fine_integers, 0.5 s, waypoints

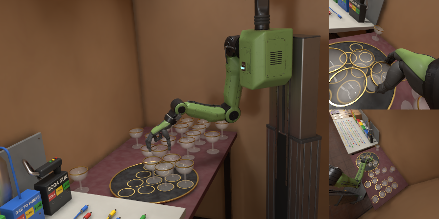R 483 -211 132, 5 11 -99, 94 -35 0, 76, tips 15 2 125, 24 93 125, 6 93 125, -10 42 56. Base. Camera 903 1304 774, -28 -92 -28, -95 31 -8
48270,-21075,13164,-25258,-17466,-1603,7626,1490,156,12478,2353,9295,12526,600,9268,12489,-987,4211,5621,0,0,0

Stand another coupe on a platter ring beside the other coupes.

48221,-20868,11317,-25045,-17788,-1481,6180,1520,1717,12512,2273,8600,12628,612,8437,12433,-983,4175,5643,1,0,1
